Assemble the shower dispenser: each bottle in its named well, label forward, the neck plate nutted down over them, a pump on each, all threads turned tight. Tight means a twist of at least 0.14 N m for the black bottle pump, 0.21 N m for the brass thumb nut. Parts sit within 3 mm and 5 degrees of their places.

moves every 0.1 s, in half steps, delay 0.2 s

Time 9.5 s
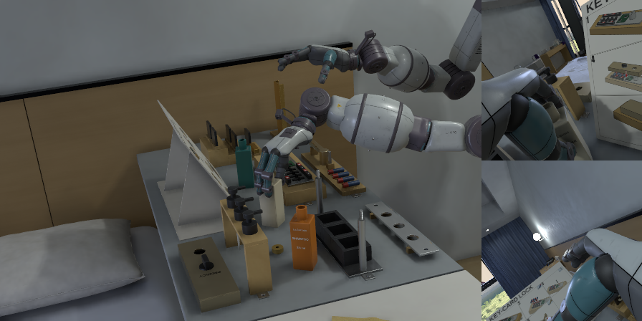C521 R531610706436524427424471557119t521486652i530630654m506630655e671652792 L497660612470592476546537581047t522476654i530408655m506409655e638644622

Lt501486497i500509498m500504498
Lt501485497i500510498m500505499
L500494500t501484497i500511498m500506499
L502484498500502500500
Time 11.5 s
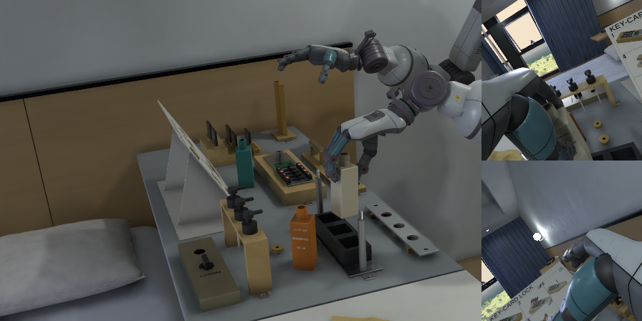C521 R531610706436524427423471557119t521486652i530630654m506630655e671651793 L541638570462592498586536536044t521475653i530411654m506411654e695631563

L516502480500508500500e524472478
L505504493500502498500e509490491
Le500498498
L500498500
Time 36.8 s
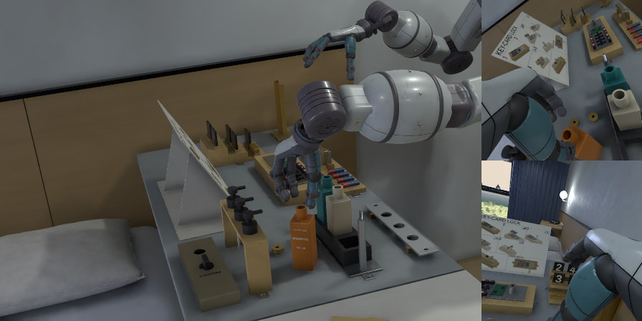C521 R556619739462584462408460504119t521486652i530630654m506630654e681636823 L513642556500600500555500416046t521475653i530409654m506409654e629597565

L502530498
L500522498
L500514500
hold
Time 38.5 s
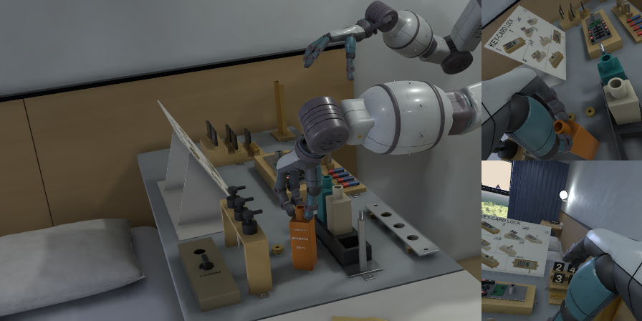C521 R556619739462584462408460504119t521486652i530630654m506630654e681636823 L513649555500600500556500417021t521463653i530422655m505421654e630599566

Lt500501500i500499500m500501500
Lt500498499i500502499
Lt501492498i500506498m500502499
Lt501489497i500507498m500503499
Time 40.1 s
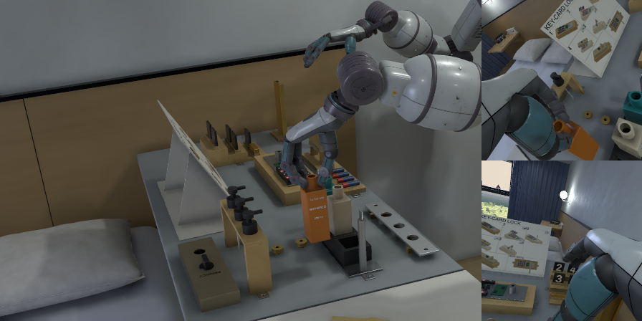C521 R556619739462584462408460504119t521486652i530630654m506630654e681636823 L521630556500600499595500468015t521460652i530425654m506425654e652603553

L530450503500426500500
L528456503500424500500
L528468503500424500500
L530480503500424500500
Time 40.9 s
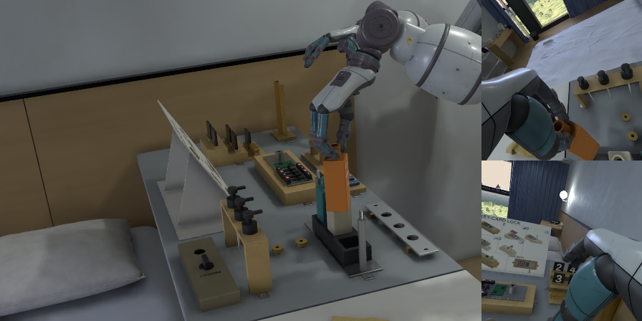C521 R556619739462584462408460504119t521486652i530630654m506630654e681636823 L534616557498600500575501566015t521460652i530425654m506425654e660606551

L520570502500450496500
L514582503500462496500
L508574501498474496500
L504556502498486498500
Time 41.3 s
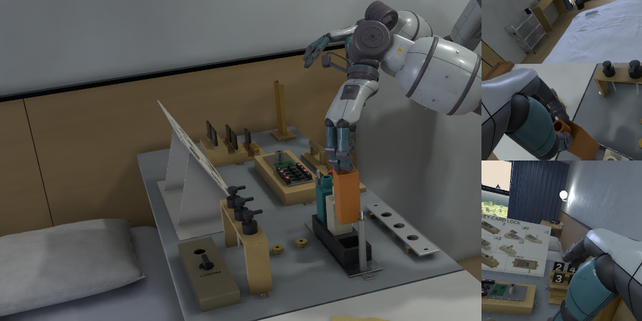C521 R555619739462584462408460504119t521486652i530630654m506630654e681636823 L538625557498600500544501590015t521460652i530425654m506425654e657613558

L502530500500494498500
Lt501492498i499505498m500503499
hold
hold
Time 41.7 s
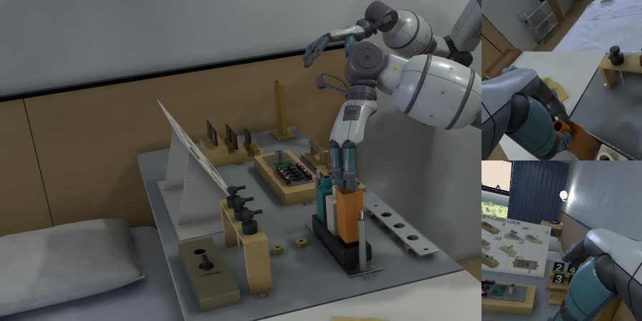C521 R555619739462584462408460504119t521486652i530630654m506630654e680636823 L539635557499600500535500594015t521460652i530425654m506425654e657618562

L500502502498500500500
L503502506496498502500
L503504510
L503506510498498502500
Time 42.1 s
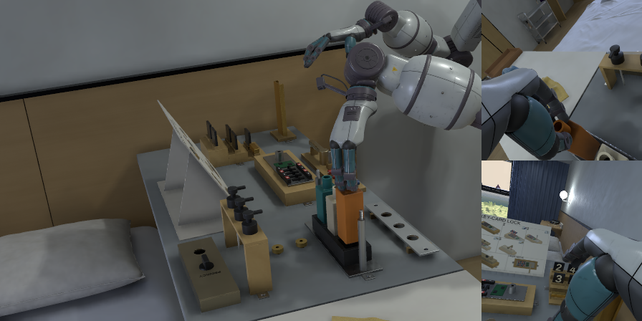C521 R555619739462584462408460504119t521486652i530630654m506630654e681636823 L539636557499600499535501594015t521460652i530424654m506425654e657619562

L501510506
L500512502
L500512500
L500512500
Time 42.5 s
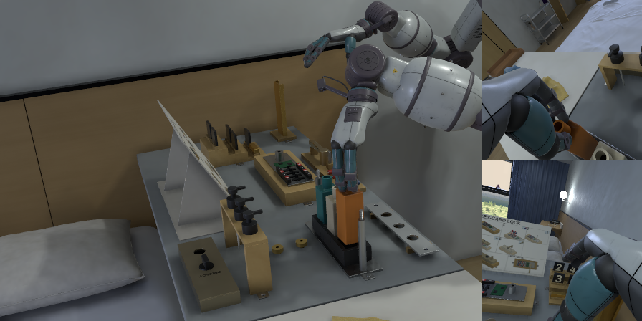C521 R556619739462584462408460504119t521486652i530630654m506630654e681636823 L539637559497600498533503594015t521460652i530424654m506425654e658620563

L500512500
L500512500
L500512500
L500512500
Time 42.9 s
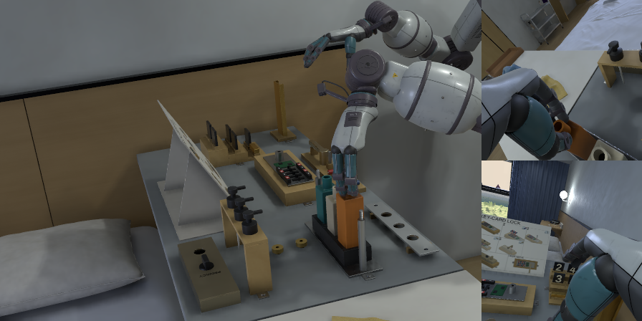C521 R555619739462584462408460504119t521486652i530630654m506630654e681636823 L539639559498600498533503594015t521460652i530424654m506425654e659621563

L500512500
L500512500
L500512500
L500512500
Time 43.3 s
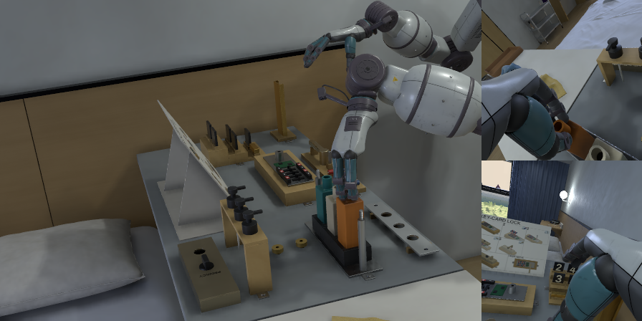C521 R555619739462584462408460504119t521486652i530630654m506630654e681636823 L539642559498600498533503594015t521460652i530424654m506425654e659621564

L502512500
L502512500
L500512500
L500512500
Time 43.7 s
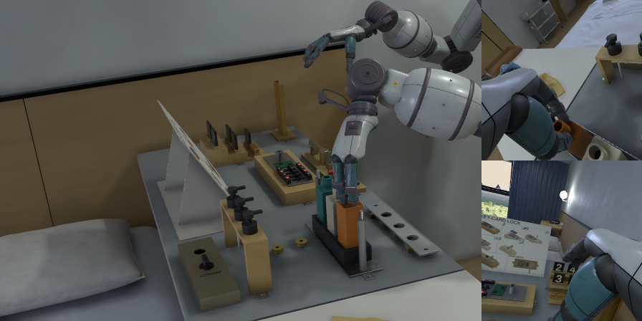C521 R555619739462584462408460504119t521486652i530630654m506630654e681636823 L540645559498600498533503594015t521460652i530424654m506425654e660622564

L500512498
L500512498
L500510500
L500510500
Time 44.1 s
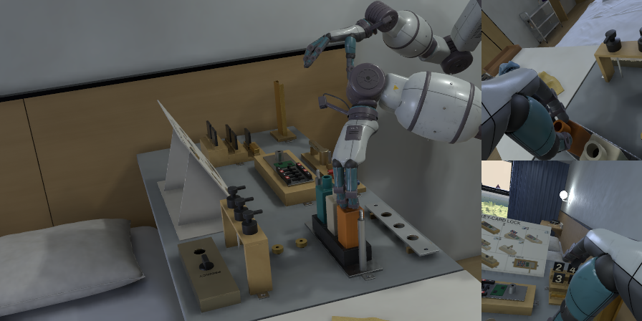C521 R555619739462584462408460504119t521486652i530630654m506630654e681636823 L539647558498600498533503594015t521460652i530424654m506425654e661623565

L500508500
Lt501490497i500507498m500504498
L500500500t501489497i500508498m500505498
hold
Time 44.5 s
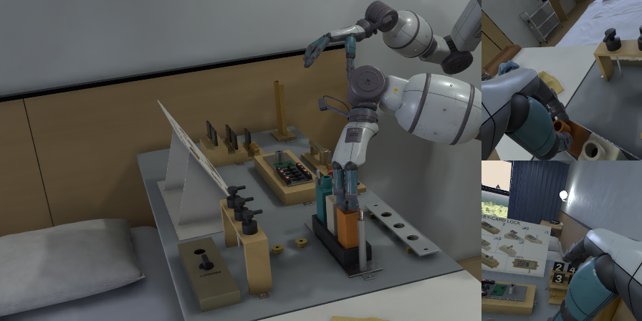C521 R556619739462584462408460504119t521486652i530630654m506630654e681636823 L539648559497600498533503594015t521460652i530424654m506425653e661623565

hold
hold
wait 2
Lt501494499i500504499m500502499
Lt501500500i500501500m500501500
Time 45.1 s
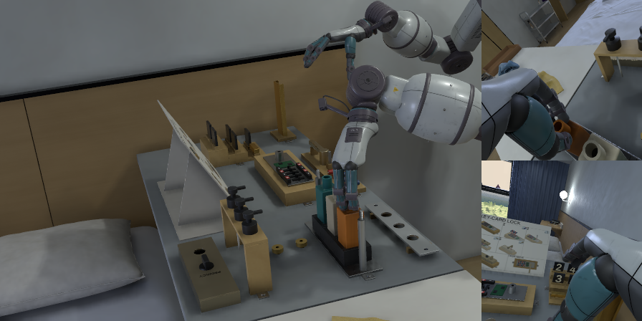C521 R556619739462584462408460504119t521486652i530630654m506630654e681636823 L539648558497600498533503594015t521460653i530425654m505426653e661624565

Lt500501500i500499500m500499500
hold
Lt500500499i500499500m500499500
L500498500500502500500t500501500i500499500m500498500
L502486502t500505500i500495500m500494500
L506470503500504500500t500503500i500497500m500495500
L519456514500516500500t500505500i500495500m500494500
L537454527500530500500t500507501i499493501m500493501
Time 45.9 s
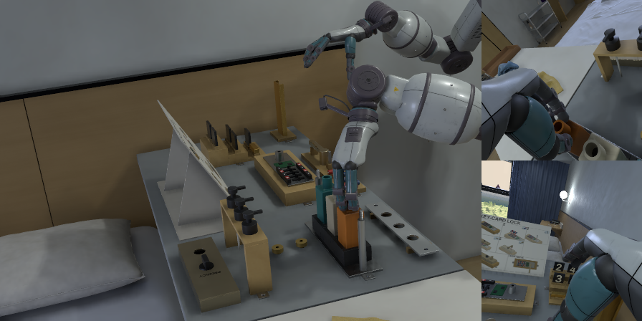C521 R555619739462584462408460504119t521486652i530630654m506630654e681636823 L540647559498600498534503594022t521463652i531421654m505422653e661623565

L558474545502548498500t500510501i499490501m500490501
L574502555502562498500t500511501i500489500m500489501
L578540559502566498500t500511500i500489499m501489500e618478449
L574568555504562498500t500510500i500490500m501490500
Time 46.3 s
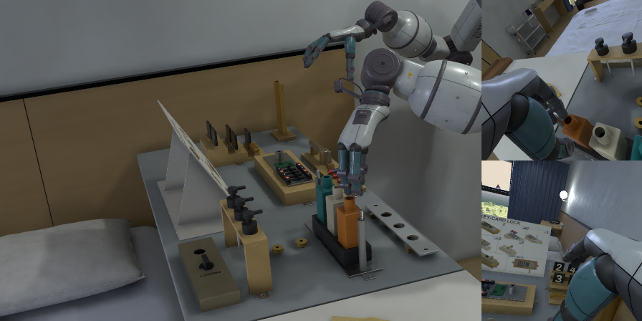C521 R555619739462584462408460504119t521486652i530630654m506630654e681636823 L546639564497600498552503586039t521472653i530413655m505412654e669620559

L567592552504558496500m500494500
L561602547504554498500i500497500
L556602543502548498500
R500500500 L550592538502542500500
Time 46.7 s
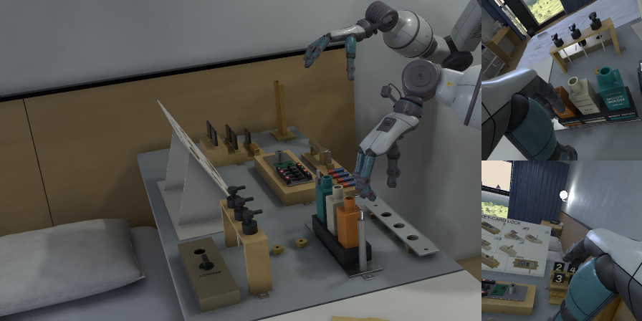C521 R556619739462584462408460504119t521486652i530630654m506630654e681637823 L561651575499600499583502556064t521484653i530400655m506400655e691617550

L539570528502532500500
L526548520502520500500e527486491
L513524509502510500500e511488493
Le504494498
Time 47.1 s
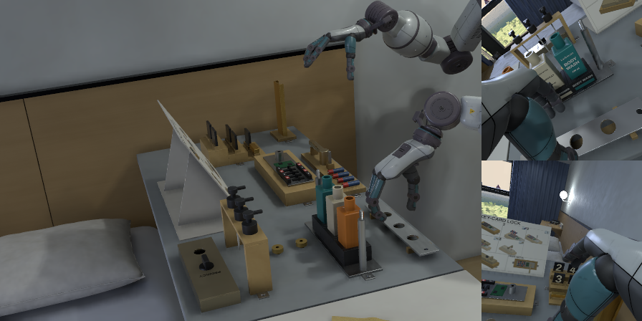C521 R556618739462584462408460504119t521486652i530630654m506630654e680637823 L571669583500600499596501529066t521485653i530399655m506399655e704615548

hold
hold
L500502500
hold
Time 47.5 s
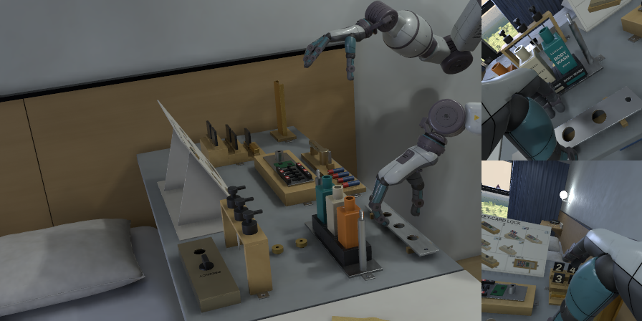C521 R555618739462584462408460504119t521486652i530630654m506630654e681636823 L572672584499600500597501525066t521485653i530399655m506399655e706613548

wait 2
L498500502
hold
L500500500
hold
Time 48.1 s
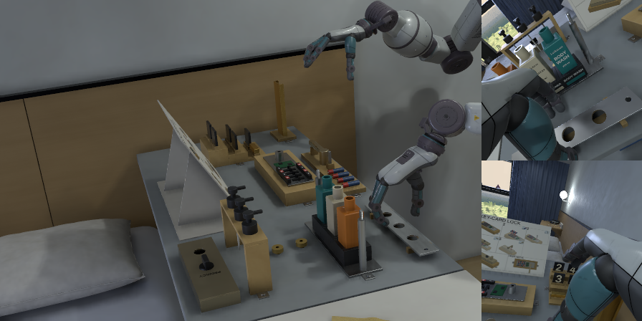C521 R555619739462584462408460504119t521486652i530630654m506630654e681636823 L572672584500600500597500525066t521485653i530399655m506399655e706613548

hold
L500508500
L500516500
L500524498
L500528498500502500500
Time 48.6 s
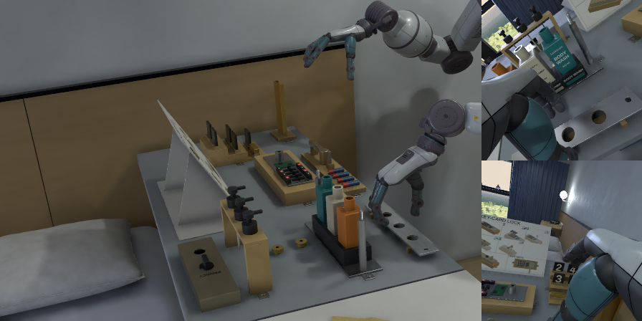C521 R556618739462584462408460504119t521486652i530630654m506630654e681636823 L572672584500600500597500525066t521485653i530399655m506399655e706613548

L500526498
L500522498
hold
hold
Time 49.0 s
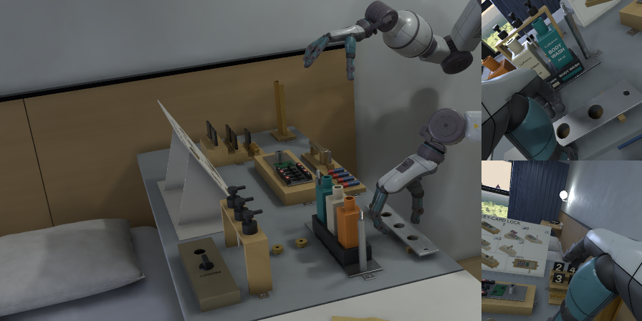C521 R555619739462584462408460504119t521486652i530630654m506630654e681636823 L572678584500600500597500524066t521485653i530399655m506399655e706615549

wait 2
Lt500497500i500502500m500502500
Lt500494500i500505500m500505500
Lt500491500i500508500m500509500
Lt500489500i500510500m500510500
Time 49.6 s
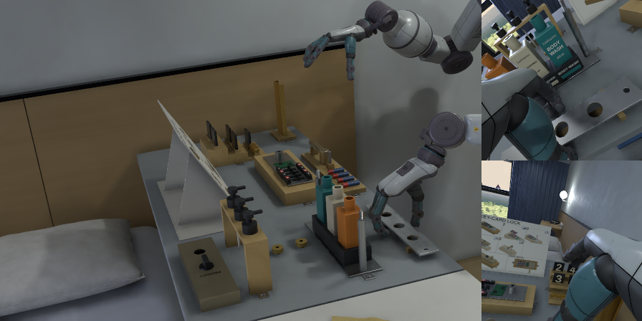C521 R555619739462584462408460504119t521486652i530630654m506630654e681636823 L572679584500600500597500524065t521484653i530399655m506400655e706616550

Lt500490500i500511500
Lt500502500i500505500m500505500
Lt500498499i500501499m500502499
Lt501490498i500504499m500503499
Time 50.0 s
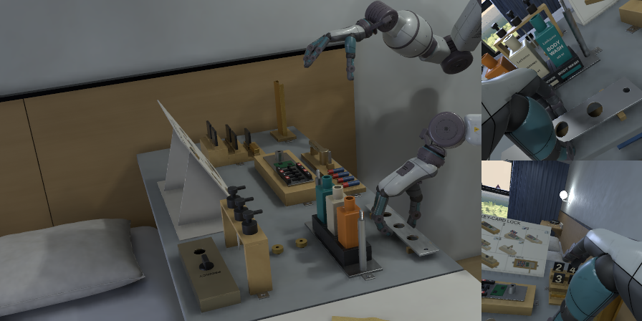C521 R556619739462584462408460504119t521486652i530630654m506630654e681636823 L572679584500600500597500524045t521475654i530410655m506409655e706616550

Lt501482496i500508498m500503498
Lt501482496i500509498m500505498
Lt501482497i500511498m500507499
L498494500t501483497
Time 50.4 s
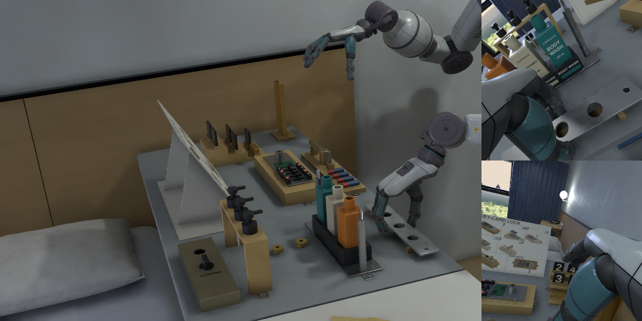C521 R555619739462584462408460504119t521486652i530630654m506630654e681636823 L572679584500600500597500524044t522474653i530410654m506410654e706616550

L498486500m501507498
L492466499
L486446495
L471420493
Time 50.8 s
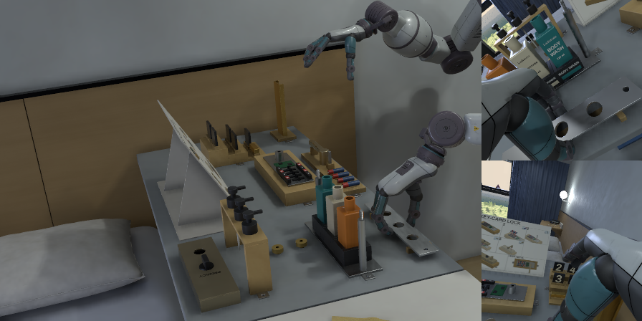C521 R555619739462584462408460504119t521486652i530630654m506630654e681636823 L572678584500600500597500524043t521474653i530411654m506410655e706616549

L463406491
L453396488
L451396487
L442402485
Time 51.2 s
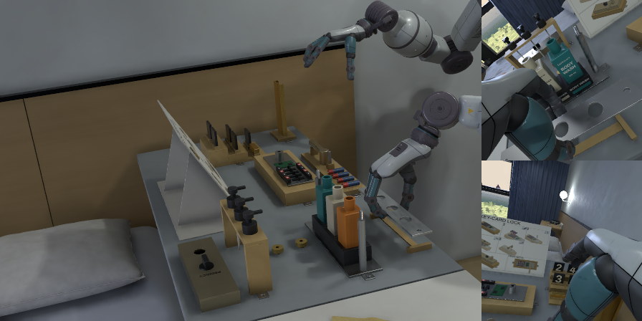C521 R556618739462584462408460504119t521486652i530630654m506630654e681636823 L567664583499600500597501524043t521474653i530411654m506411654e701611546

L434414484
L422436481
L414460478
L416486480
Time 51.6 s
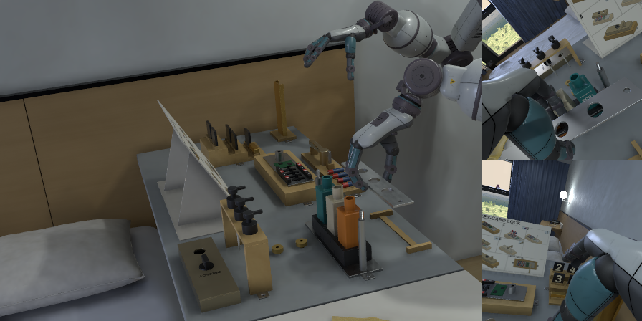C521 R556619739462584462408460504119t521486652i530630654m506630654e681636823 L556644580500600500597500524043t521474653i530411654m506411654e688605543

L426504481
L449512487
L469512493
L488506497
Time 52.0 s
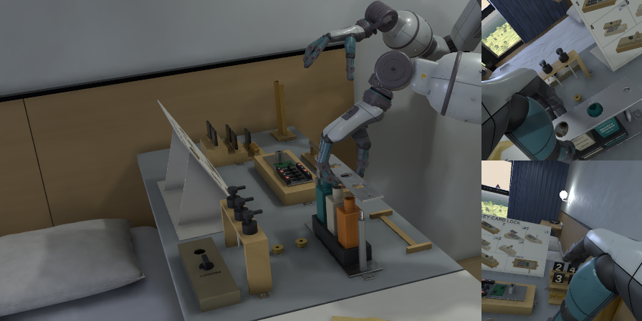C521 R555619739462584462408460504119t521486652i530630654m506630654e681636823 L539640575500600500597499524043t521474653i530411654m506411654e673607547

L498504500
hold
hold
hold
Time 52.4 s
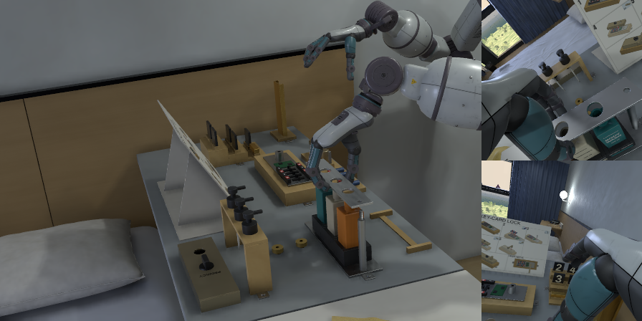C521 R555619739462584462408460504119t521486652i530630654m506630654e681636823 L535641574500600500597500524043t521474653i530411654m506411654e670608549

L502500498
L504504498
L504506498
L502510498
L500510498500498500500
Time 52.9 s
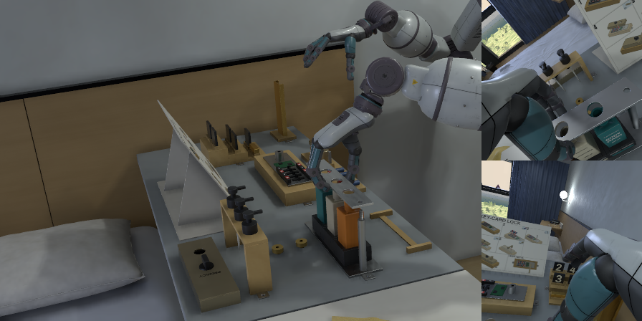C521 R555619739462584462408460504119t521486652i530630654m506630654e681636823 L535642574500600500597500524043t521474653i530411654m506411654e671608549

L500512500
L500510502
L500510502
L500510500
